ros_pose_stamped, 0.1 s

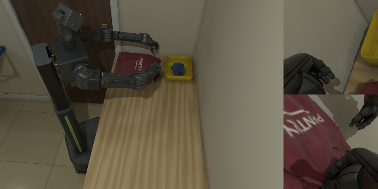R 612 -5 54, 6 10 -99, 48 87 11, 0, tips 13 36 105, 18 49 106, 3 45 106, -10 39 103, -23 40 92. L 713 180 118, 8 4 -100, -90 -44 -9, 44, tips 13 -11 104, 18 -67 106, 3 -68 105, -11 -68 103, -23 -70 92. Base. Camera 0 -1111 1265, 27 59 -76, 91 -41 1
right_pose: {position: {x: 0.6118, y: -0.0050, z: 0.0544}, orientation: {x: 0.249, y: 0.967, z: 0.054, w: 0.015}}
right_gripper: {position: 0.0000}
right_thumb: {thumb_x: 0.0128, thumb_y: 0.0361, thumb_z: 0.1054}
right_index: {index_x: 0.0184, index_y: 0.0487, index_z: 0.1061}
right_middle: {middle_x: 0.0033, middle_y: 0.0454, middle_z: 0.1062}
right_ring: {ring_x: -0.0102, ring_y: 0.0386, ring_z: 0.1025}
right_little: {little_x: -0.0233, little_y: 0.0400, little_z: 0.0919}
left_pose: {position: {x: 0.7127, y: 0.1799, z: 0.1180}, orientation: {x: -0.847, y: 0.529, z: -0.024, w: 0.038}}
left_gripper: {position: 0.0438}
left_thumb: {thumb_x: 0.0128, thumb_y: -0.0110, thumb_z: 0.1044}
left_index: {index_x: 0.0177, index_y: -0.0671, index_z: 0.1056}
left_middle: {middle_x: 0.0032, middle_y: -0.0676, middle_z: 0.1054}
left_ring: {ring_x: -0.0107, ring_y: -0.0680, ring_z: 0.1026}
left_little: {little_x: -0.0228, little_y: -0.0696, little_z: 0.0917}
base: {forward: 0.0000, left: 0.0000, turn_left: 0.000}

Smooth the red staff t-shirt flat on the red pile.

right_pose: {position: {x: 0.6110, y: -0.0053, z: 0.0523}, orientation: {x: 0.249, y: 0.967, z: 0.052, w: 0.012}}
right_thumb: {thumb_x: 0.0156, thumb_y: 0.0620, thumb_z: 0.0938}
right_index: {index_x: 0.0168, index_y: 0.0335, index_z: 0.1001}
right_middle: {middle_x: 0.0040, middle_y: 0.0350, middle_z: 0.1014}
right_ring: {ring_x: -0.0102, ring_y: 0.0384, ring_z: 0.1025}
right_little: {little_x: -0.0231, little_y: 0.0397, little_z: 0.0919}
left_pose: {position: {x: 0.7133, y: 0.1800, z: 0.1176}, orientation: {x: -0.847, y: 0.529, z: -0.024, w: 0.038}}
left_gripper: {position: 0.0436}
left_thumb: {thumb_x: 0.0130, thumb_y: -0.0107, thumb_z: 0.1044}
left_index: {index_x: 0.0177, index_y: -0.0672, index_z: 0.1055}
left_middle: {middle_x: 0.0032, middle_y: -0.0674, middle_z: 0.1054}
left_ring: {ring_x: -0.0107, ring_y: -0.0678, ring_z: 0.1026}
